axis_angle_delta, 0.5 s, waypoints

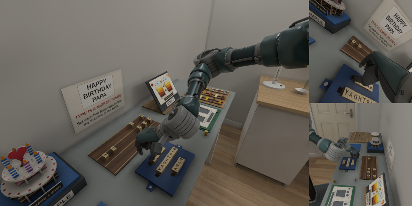R 476 -93 849, 6 -1 -100, 95 -30 6, 15, tips 15 26 125, 15 68 125, 6 43 74, -10 40 66, -21 39 59. Base. Camera 344 265 1284, 24 -84 -49, -96 -28 1

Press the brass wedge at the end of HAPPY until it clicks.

position: -0.3 -0.5 -1.6; rotation: -0.09 -0.46 -0.88 0.2; gripper: 1.5; thumb: 0.0 0.0 0.0; index: 0.0 -0.1 0.0; middle: 0.0 0.0 -0.1; little: 0.1 0.0 -0.1
